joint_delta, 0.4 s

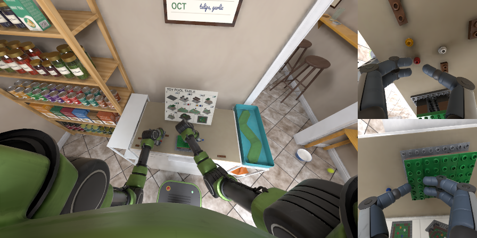R joints -33 12 78 -35 -110 -63, 463 -41 73, 0 0 -100, -1 100 0, 21, tips 0 -20 129, 12 18 130, -12 19 131. L joints 2 -10 96 20 -51 148, 458 203 35, 0 0 -100, 92 -39 0, 19, tips 0 18 130, 12 -18 131, -12 -17 131. Torso joints 804. Base. Camera 102 10 946, 54 7 -84, 13 -99 0

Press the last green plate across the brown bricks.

R501501500500501499486t500508500i500492500m500492500 L500500500500500500499t500500501i500500500m500499500 B500500500
